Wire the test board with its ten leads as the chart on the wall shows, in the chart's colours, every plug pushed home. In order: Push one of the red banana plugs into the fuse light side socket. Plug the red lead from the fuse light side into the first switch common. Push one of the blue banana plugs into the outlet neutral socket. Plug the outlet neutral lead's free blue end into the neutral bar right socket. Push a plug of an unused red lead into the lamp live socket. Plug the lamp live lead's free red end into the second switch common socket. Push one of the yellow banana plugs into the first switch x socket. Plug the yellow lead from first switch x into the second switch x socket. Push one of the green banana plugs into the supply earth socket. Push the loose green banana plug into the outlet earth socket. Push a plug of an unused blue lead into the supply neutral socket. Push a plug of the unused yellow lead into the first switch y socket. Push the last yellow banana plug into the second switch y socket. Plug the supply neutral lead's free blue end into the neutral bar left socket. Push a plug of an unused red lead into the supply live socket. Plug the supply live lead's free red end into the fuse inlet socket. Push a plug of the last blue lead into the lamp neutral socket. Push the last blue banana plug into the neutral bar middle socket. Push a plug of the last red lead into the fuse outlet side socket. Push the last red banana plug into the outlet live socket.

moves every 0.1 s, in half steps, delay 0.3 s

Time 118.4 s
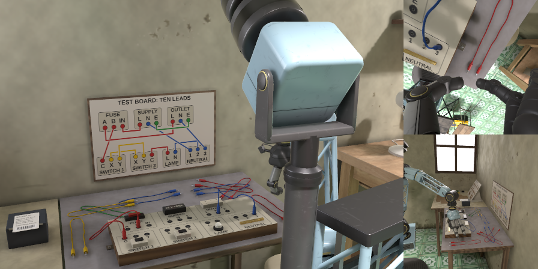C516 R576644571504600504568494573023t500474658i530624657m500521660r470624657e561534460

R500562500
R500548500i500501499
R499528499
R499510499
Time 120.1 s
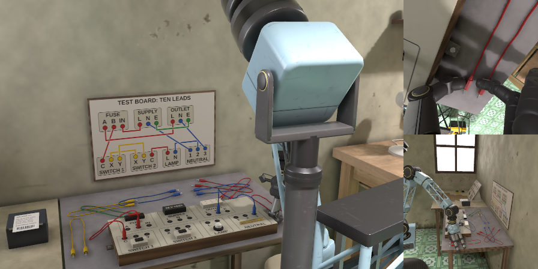C516 R577670572504600505569493572020t500477658i530623659m500520660r470625657e549539475

hold
R496502498
R494500497
Rt500499500
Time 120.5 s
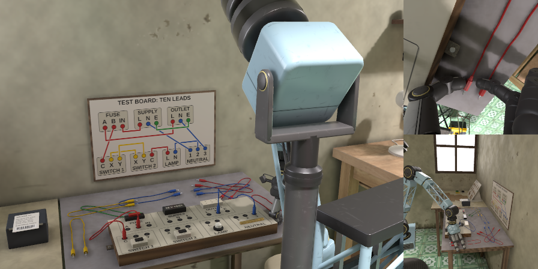C516 R577671572504600505569494572020t500478658i530623659m500520660r470625657e549539476

hold
Rt500502500i500502498m500496500
Rt500504500m500495500
Rm500495500
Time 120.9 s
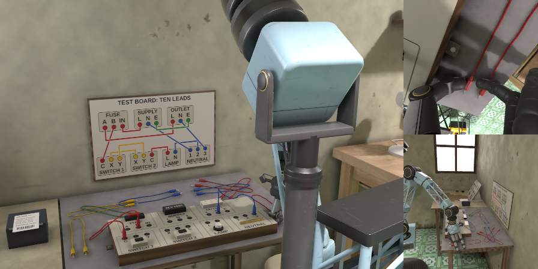C516 R577671572504600505569494573018t500479658i530623659m500520660r470625657e549539475

Rt500504500m500495500
Rt500503500m500495500
Rt500503500m500495500
Rt500500499i500502498m500498498r500499501
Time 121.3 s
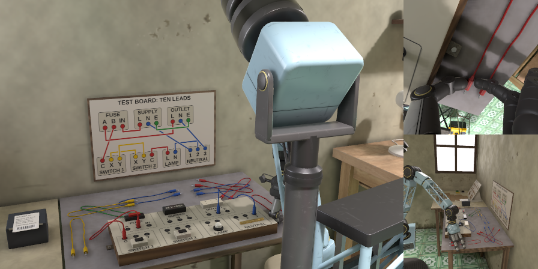C516 R577671571504600505568494573011t500482658i530622659m500516660r470625657e549538475

Rt500501498i500499501m500496497r500496504
Ri500495504r500492507
Rt500503499i500493505m500496499r500491507
Ri500493505r500492506
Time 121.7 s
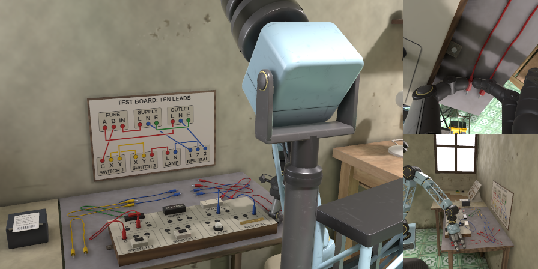C516 R577671571504600505569493572006t500483658i530622660m500513660r470624657e549538475

Ri500492506r500494505
Ri500492505r500492505
Rt500503498m500495497r500494504
Rt500506497m500490495
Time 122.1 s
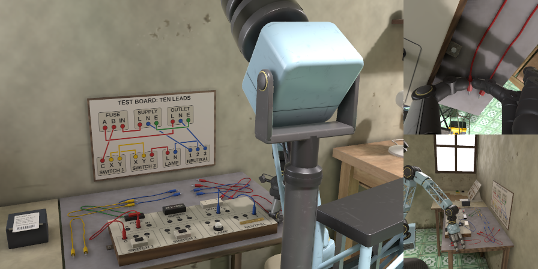C516 R577671571504600505569493572005t500484657i530614666m500512660r470614666e549538475

R497500500t500508495i500494503m500487493r500495503
R497494500i500492504r500494503
R497486500t500509495i500492504m500486493
R500476500t500508496i500493504m500488494r500494503
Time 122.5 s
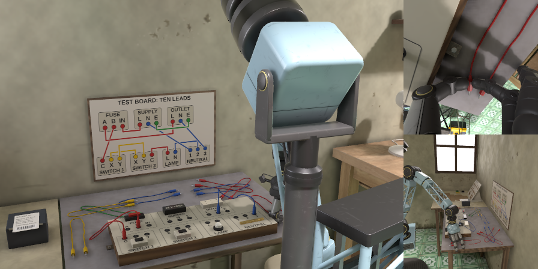C516 R577671571504600505569493572005t500484658i530606670m500512660r470608670e549538474

R500468500t500505497i500495503m500493496r500494503
R500466500t500504498m500494497r500494503
R500468500r500495502
R500482500
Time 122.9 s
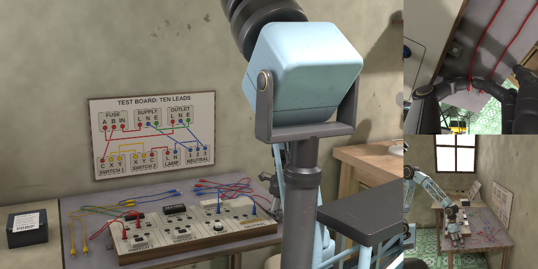C516 R576668571505600506569493572004t500484658i530598675m500512660r470601673e550538473

hold
R500500500
hold
hold
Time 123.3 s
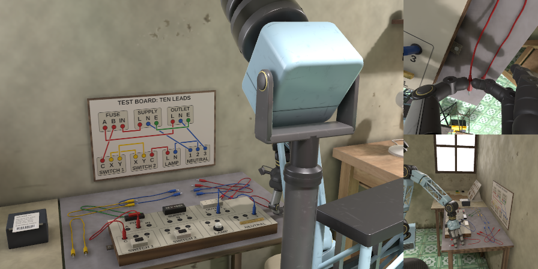C516 R577662571505600506569492572004t500484658i530595677m500512660r470594676e553537469

R500478500
R500452500
R500426500t500505497
R497416503
